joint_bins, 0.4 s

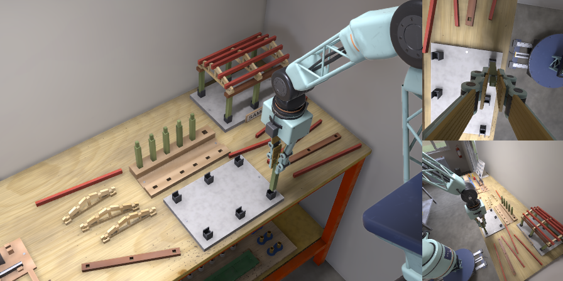R joints 4 18 127 -1 35 -94, 582 -40 174, 0 -1 -100, -100 0 0, 14. Torso joints 118. Base. Camera -61 730 1379, 52 -41 -75, -60 -80 3

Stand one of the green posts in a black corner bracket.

128 130 129 128 125 128 0 128 128 128 128
